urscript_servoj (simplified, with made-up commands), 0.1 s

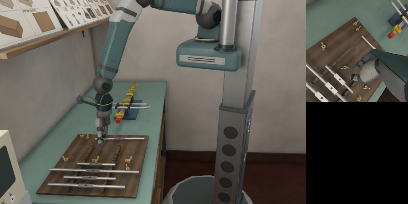R joints -57 67 89 21 120, 342 470 88, -25 57 -78, 38 -69 -62, 8, tips 15 30 125, 16 63 125, 6 44 74. Torso joints 792. Base. Camera -258 1147 623, 43 -82 -39, -89 -46 -3
servoj([-0.9918, 1.1780, 1.5468, 0.3650, 2.0955])
rq_move(233)
set_thumb([0.015, 0.030, 0.125])
set_index([0.016, 0.063, 0.125])
set_middle([0.006, 0.044, 0.074])
set_torso([0.792])
set_base([0.000, 0.000, 0.0000])

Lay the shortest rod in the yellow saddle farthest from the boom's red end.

servoj([-1.0806, 1.2159, 1.4706, 0.4478, 2.2514])
rq_move(232)
set_thumb([0.015, 0.029, 0.125])
set_index([0.015, 0.064, 0.125])
set_base([0.000, 0.000, -0.0001])
